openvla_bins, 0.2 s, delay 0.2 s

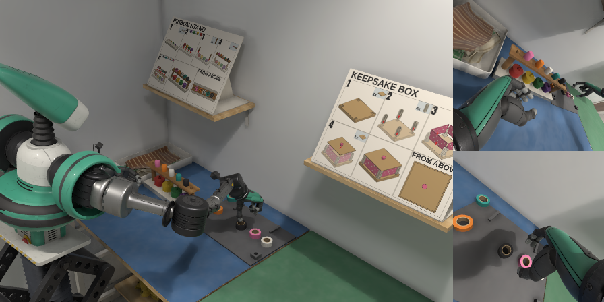R 77 236 1847, -2 88 48, 71 -32 62, 56, tips 15 12 125, 24 82 125, 6 82 125, -10 41 66, -21 39 59. L -374 130 2032, 71 53 -47, -61 11 -79, 22, tips 15 -28 124, 21 -66 126, 4 -66 125, -13 -66 122, -27 -68 109. Base. Camera 1165, 1 -88 -47

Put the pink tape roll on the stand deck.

132 135 128 128 128 128 149 128 128 128 128 128 128 128 128 128 128 128 128 128 128 128 128 128 128 128 128 128 59 128 128 128 128 128 128 128 128 128 128 128 128 128 128 128 128 128 128
